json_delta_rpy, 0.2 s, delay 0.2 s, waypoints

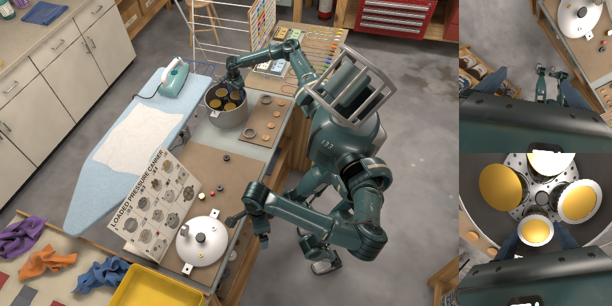R 315 -636 128, 0 0 -100, 52 -85 1, 70. L 440 289 422, 0 0 -100, 0 -100 0, 110. Base. Camera 527 724 1409, -5 -61 -79, -97 23 -11

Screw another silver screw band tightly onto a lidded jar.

{"right": {"position": {"x": -0.5, "y": 0.8, "z": -0.2}, "rotation": {"roll": 0.1, "pitch": 0.0, "yaw": -34.2}, "grip": 0.67}, "left": {"position": {"x": 0.4, "y": -1.0, "z": 0.1}, "rotation": {"roll": 0.3, "pitch": -0.3, "yaw": 0.0}}, "base": {"forward": 0.1, "left": 0.0, "turn_left": 0.0}}
